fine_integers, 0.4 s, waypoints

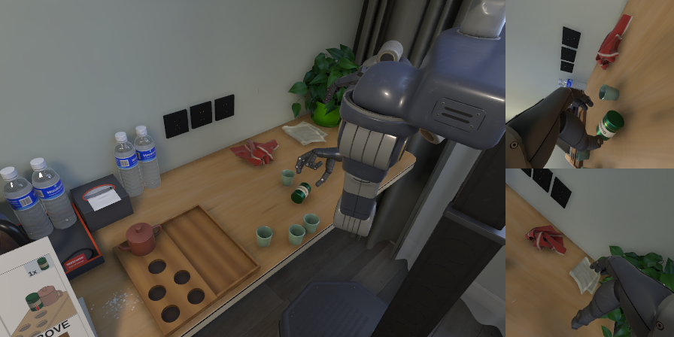R 394 -295 983, 0 0 -100, 100 0 0, 96, tips 15 -12 123, 21 106 124, 4 106 125, -13 107 122, -28 104 102. L 325 -43 830, 10 61 -79, -95 -18 -26, 60, tips 15 -9 125, 24 -84 126, 6 -84 125, -10 -40 66, -22 -39 59. Base. Camera -76 690 1472, 53 -59 -61, -72 -69 4
39391,-29473,98323,-22191,-22198,16,9600,1495,-1202,12307,2111,10563,12425,395,10631,12533,-1254,10667,12163,-2815,10435,10223,32477,-4299,82980,-20114,15284,4026,5985,1493,-942,12461,2414,-8449,12554,612,-8403,12521,-1018,-4031,6575,-2176,-3874,5941,0,0,0

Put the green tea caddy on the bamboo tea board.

39379,-29495,98323,-22189,-22194,8,9600,1492,-1200,12307,2112,10562,12425,393,10631,12533,-1256,10666,12164,-2816,10434,10224,32776,-2499,77748,-20123,15319,4016,5981,1498,-951,12463,2412,-8467,12554,608,-8418,12586,-1023,-4026,6565,-2148,-3870,5946,2,11,-2
